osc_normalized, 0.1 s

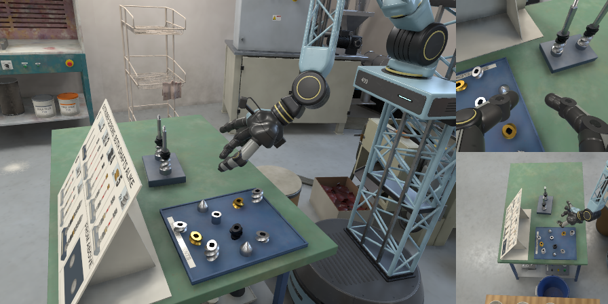R 748 207 127, 67 -18 -72, -26 -97 0, 39, tips 0 -32 176, 30 124 156, 0 30 178, -30 124 157. Camera 948 927 532, -24 -86 -46, -97 24 6

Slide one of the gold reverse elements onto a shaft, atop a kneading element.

[-0.047, 0.079, -0.052, -0.004, -0.013, -0.044, 0.49, 0.000, 0.000, 0.000, 0.000, 0.000, 0.000, 0.000, 0.000, 0.000, 0.000, 0.000, 0.000]
